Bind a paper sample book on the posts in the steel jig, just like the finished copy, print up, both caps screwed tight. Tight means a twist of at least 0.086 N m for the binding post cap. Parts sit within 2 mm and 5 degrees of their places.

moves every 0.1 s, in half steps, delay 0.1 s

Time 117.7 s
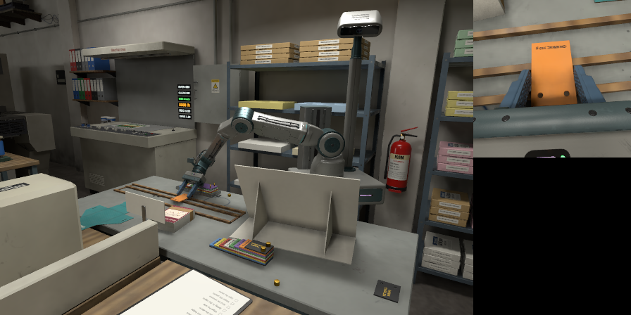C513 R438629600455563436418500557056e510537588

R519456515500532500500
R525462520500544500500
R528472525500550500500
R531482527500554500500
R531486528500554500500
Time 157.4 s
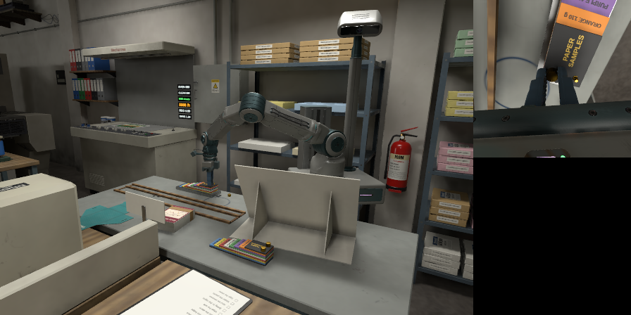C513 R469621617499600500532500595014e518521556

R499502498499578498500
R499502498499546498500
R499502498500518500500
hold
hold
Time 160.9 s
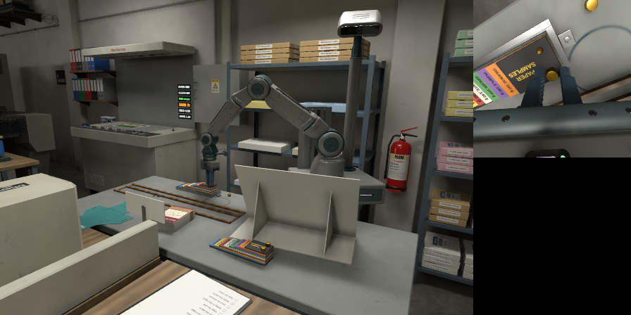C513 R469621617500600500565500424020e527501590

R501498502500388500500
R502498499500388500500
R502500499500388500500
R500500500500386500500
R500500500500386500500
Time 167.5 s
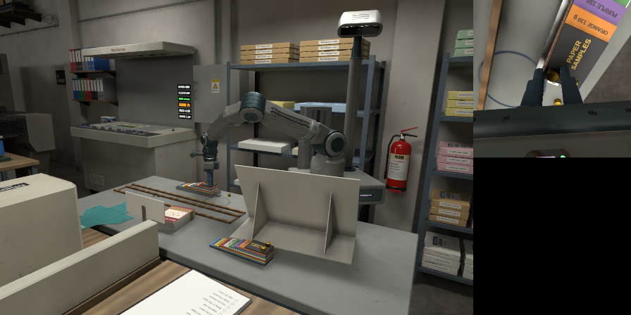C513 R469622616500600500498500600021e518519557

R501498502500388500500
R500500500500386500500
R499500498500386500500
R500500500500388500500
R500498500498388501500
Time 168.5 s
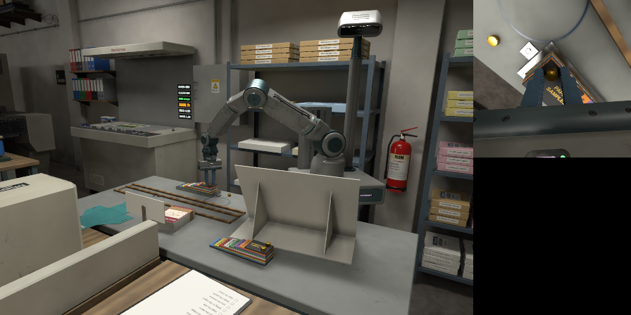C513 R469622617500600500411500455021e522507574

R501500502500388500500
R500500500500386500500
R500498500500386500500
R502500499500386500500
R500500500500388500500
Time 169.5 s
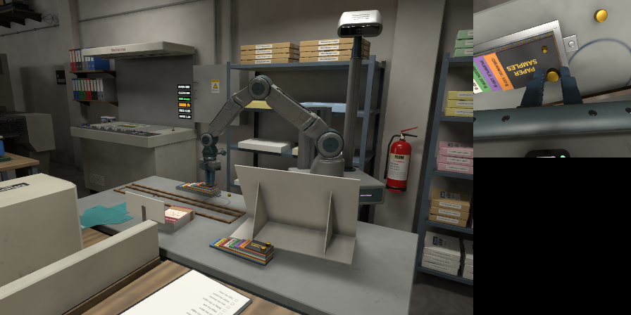C513 R469622617500600500579500439021e528501594

R500498500500386500500
R500500500500388500500
R500500500500388500500
R500500500500388500500
R502500499500386500500
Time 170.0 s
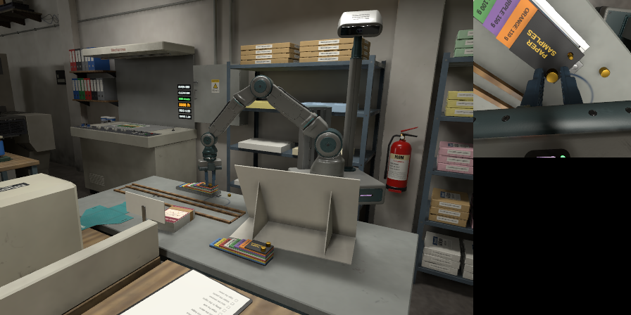C513 R469622617500600500594500535021e531501604

R502500499500396500500
R500500500500410500500
R498500501500438500500
R500500500499470498500
hold
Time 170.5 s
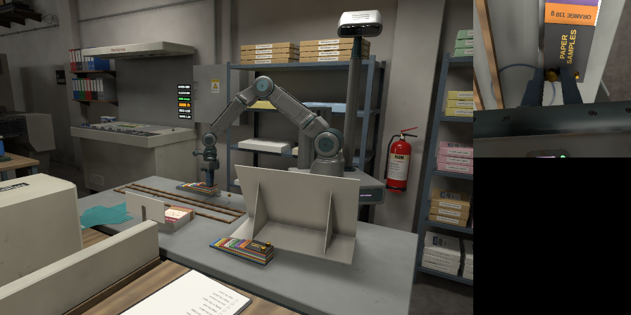C513 R469622617500600501537500593021e534502613

hold
R500500500498502501479
hold
hold
hold
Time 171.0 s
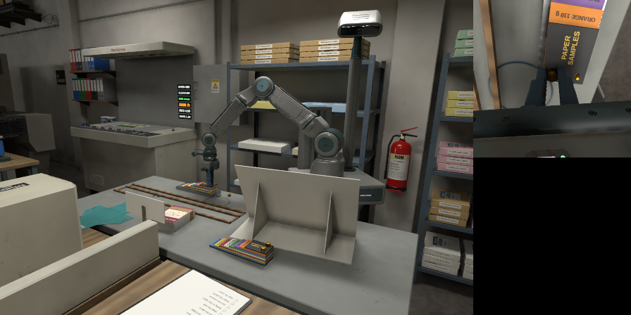C513 R469622617500600500534500594014e534502614

R500500500500524500500
R500500500501568502500
R500500500501604502500
R500500500500616500500
R500500500500616500500
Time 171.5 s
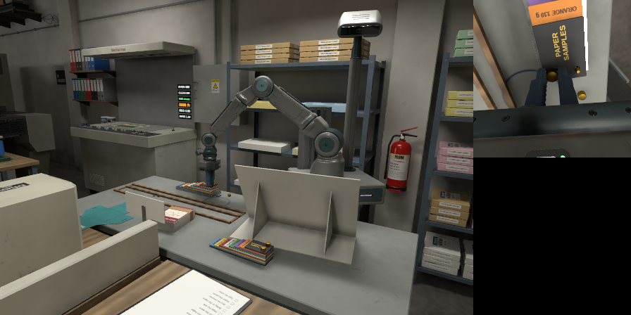C513 R469622617500600500569500572014e533501609

R500500500500616500500
R500500500500616500500
R500500500500616500500
R499500498500616500500
R499500498500616500500
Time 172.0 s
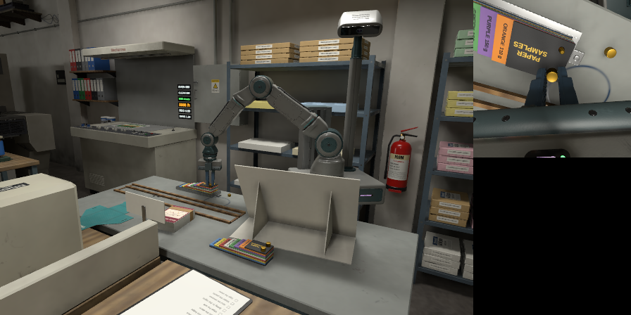C513 R469622617500600500597500477014e530501599

R500500500500616500500
R500500500499618498500
R500500500499618498500
R499500498500616500500
R500500500500616500500
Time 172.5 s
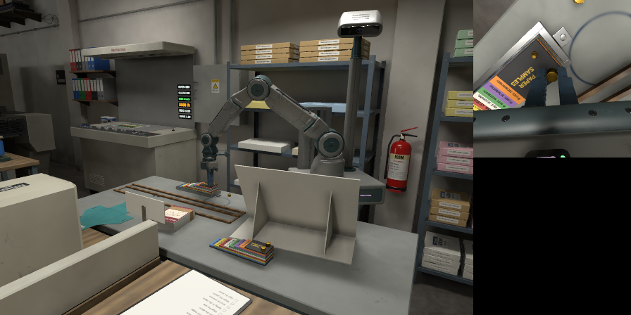C513 R469622617500600500529500404014e526502588

R500500500500616500500
R500500500500616500500
R500500500500616500500
R500500500499616498500
R502500499499616498500
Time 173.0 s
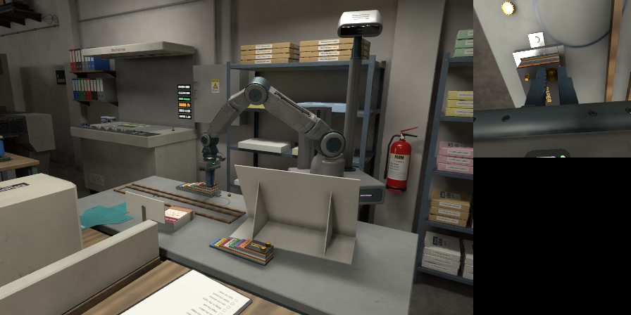C513 R469622617500600500433500426014e523505578

R502500499500618500500
R502500499500618500500
R499500498500616500500
R499500498500616500500
R500500500500616500500
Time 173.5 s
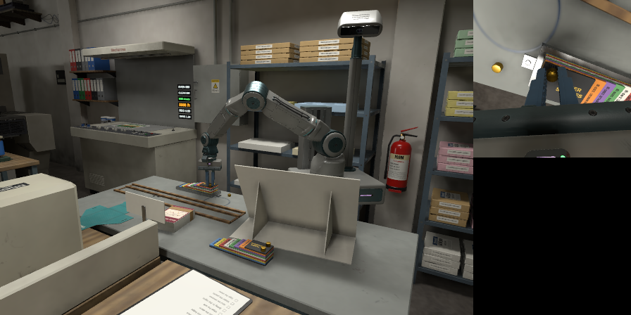C513 R469622617500600500402500521014e521510568

R500500500499616498500
R500500500499618498500
R500500500500618500500e489534464
R500500500500618500500
R502500499500618500500
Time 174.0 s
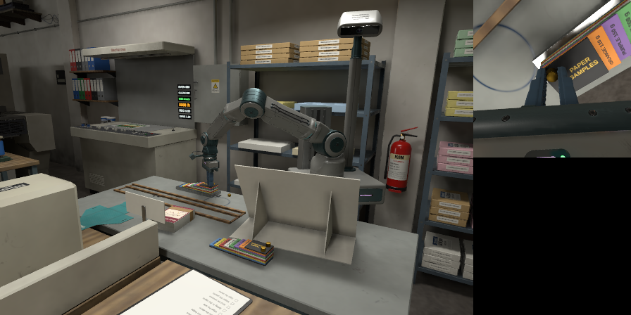C513 R469622617500600500468500595014e518518559

R501500498499610498500
R501502498499594498500
R499502498500564500500
R499502498500532500500
hold
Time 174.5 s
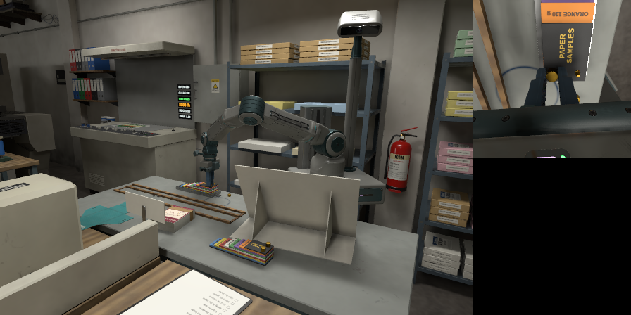C513 R469622617500600500551500586015e517524554

hold
R501502498500500500510
R501502498500500500506
R500500500
hold
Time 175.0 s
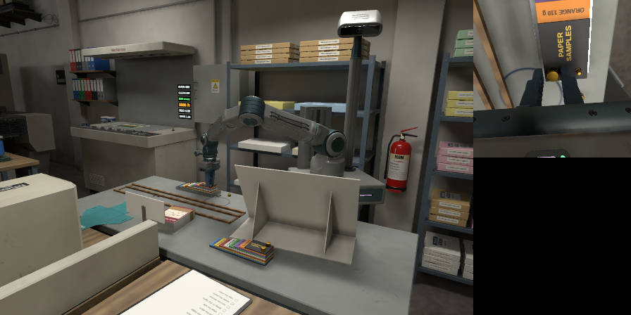C513 R469622617500600500555500584020e517524554

R501498502
R504490499500492500500
R506478500500480500500
R512470499500456500500
R518468499500436500500
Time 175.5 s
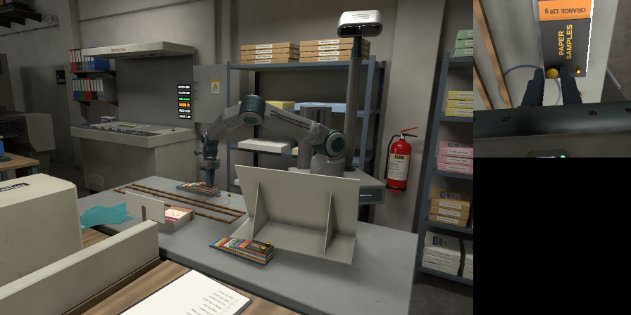C513 R470620617500600500549500587020e518522554

R522478498500418500500
R524486497500410500506e517462510
R526494497500406500500e518464511
R526496497500404500506
R527500498500404500500
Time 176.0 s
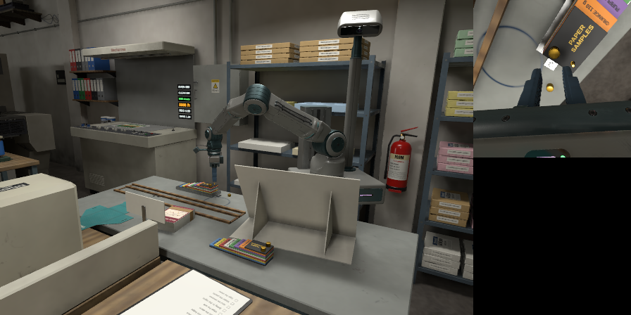C513 R475615616500600500481500598026e522512556

R525502499500406500506
R524506497500406500500
R526508497500404500500
R526510497500404500500
R526512497500406500500
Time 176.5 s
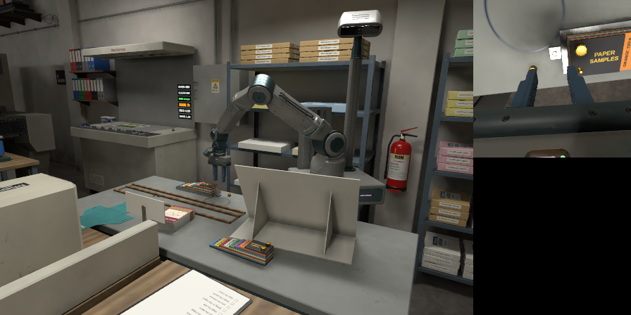C513 R482616616500600500414500550038e527502563

R524514497500406500500
R525518499500404500500
R527520498500404500500
R526524497500406500500
R524528497500410500500
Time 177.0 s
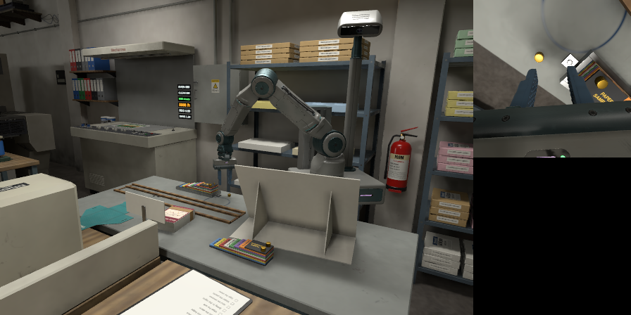C513 R488620615500600500405500468038e530496572

R522532498500418500500
R516530497500438500500
R510524499500460500500
R506514498500480500500
hold
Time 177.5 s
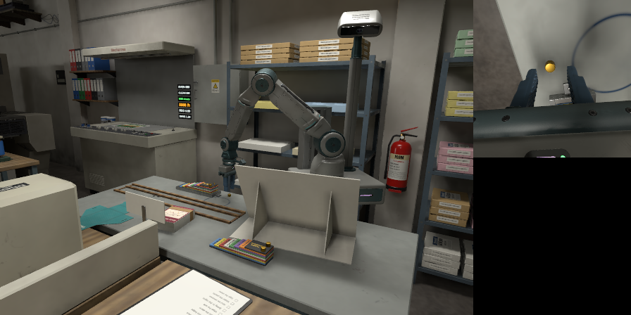C513 R493627614500600500442500419038e531496581

hold
hold
R499508502500500500497
R499516502500500500491
R499526504
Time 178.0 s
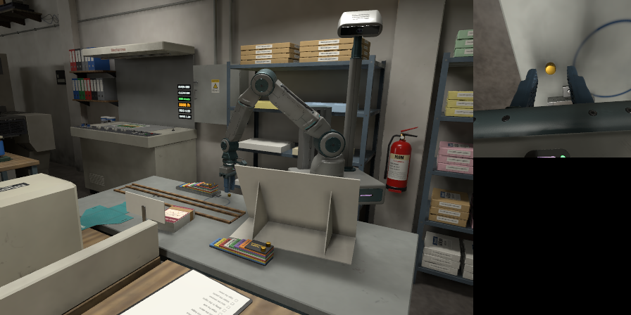C513 R493628615500600500444500417035e530496582

R499530504
R499524504
R501514502
hold
hold
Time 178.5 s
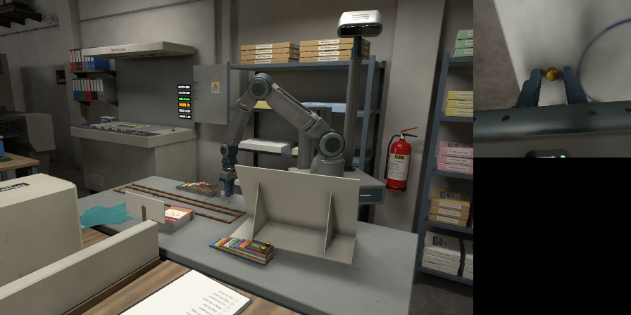C513 R493634615500600500444500417029e527500585

hold
R500500500500500500470
hold
hold
hold
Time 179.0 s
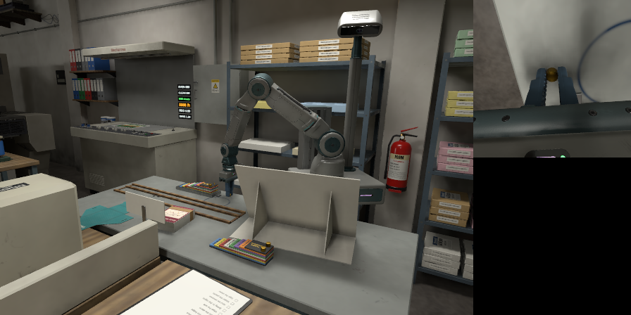C513 R493635615500600500444500417014e527500585

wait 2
R498488501500492500500
R496474501500480500500
R492464502500458500500
R489462505500436500500
R484468509500418500500
R484476509500410500500
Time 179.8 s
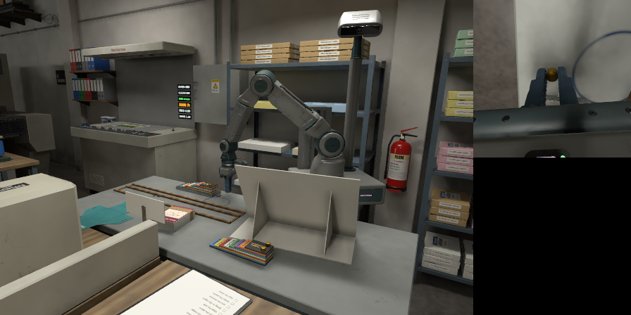C513 R492628616500600500470500405014e531496586

R483482507500408500500
R481484508502406499500
R481484508502406499500
R481484508500406500500
R482484509500406500500
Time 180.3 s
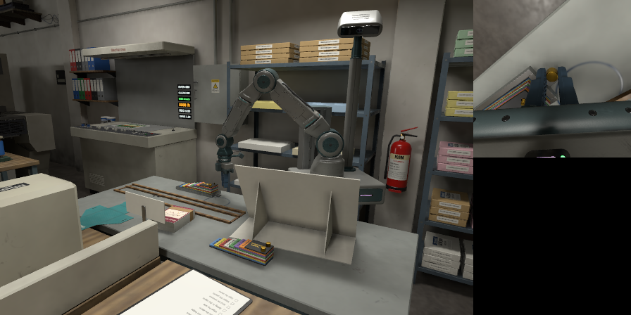C513 R487623618500600500550500413014e534494593

R484484509500406500500
R483484507500406500500
R483484507500406500500
R481486508500406500500
R481486508498406501500
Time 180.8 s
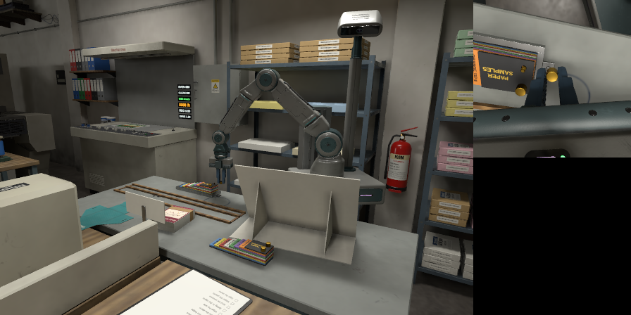C513 R483619620500600500598500479014e537493602

R483488507500406500500
R484488509500408500500
R483494507500410500500
R483498507500416500500
R487504506500436500500
